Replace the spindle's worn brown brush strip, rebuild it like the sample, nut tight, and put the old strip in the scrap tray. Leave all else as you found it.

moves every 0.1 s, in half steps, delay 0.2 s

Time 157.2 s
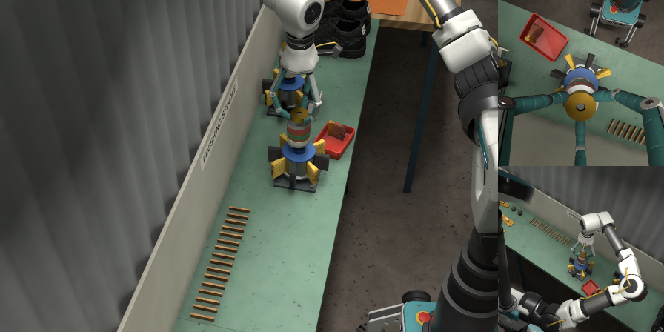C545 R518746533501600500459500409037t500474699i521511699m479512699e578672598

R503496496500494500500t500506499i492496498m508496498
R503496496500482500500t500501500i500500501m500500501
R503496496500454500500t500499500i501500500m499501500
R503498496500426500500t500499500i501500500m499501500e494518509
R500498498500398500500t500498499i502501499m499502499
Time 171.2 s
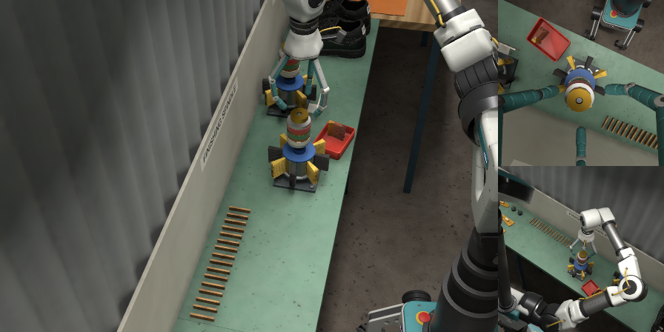C545 R523734531500600500464500407073t500457700i538521700m463521699e582668597

R568468480
R550478484
R529488490
hold
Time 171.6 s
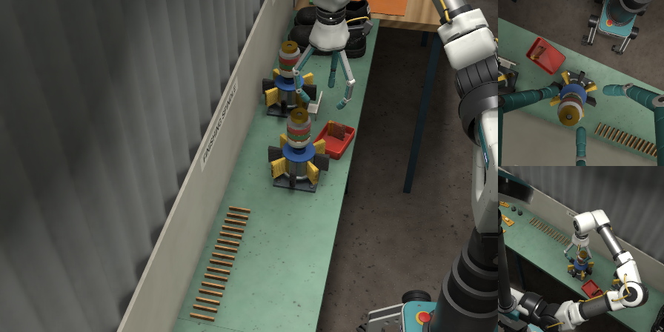C545 R535728528500600500464500407073t500457700i537521700m463521699e587666599

hold
hold
R503498496
hold
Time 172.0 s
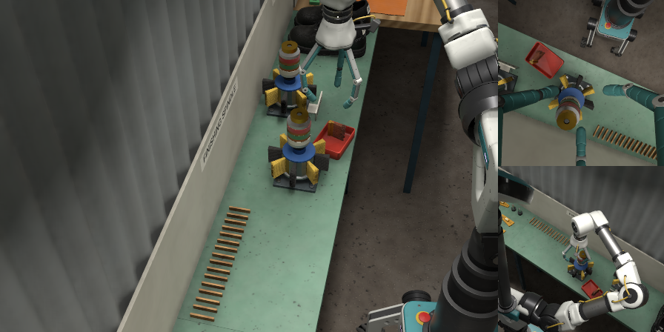C545 R536727528500600500464500407073t500457700i537521700m463521699e588666599

hold
hold
R502498498
hold
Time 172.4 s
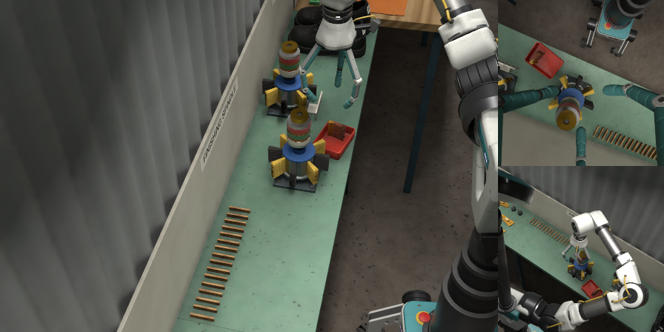C545 R536727528500600500464500407073t500457700i537521700m463521699e588666599

hold
hold
hold
hold
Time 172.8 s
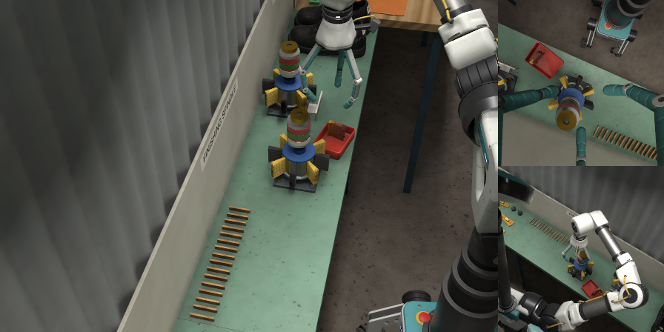C545 R536727528500600500464500407073t500457700i537521700m463521699e588666599

done
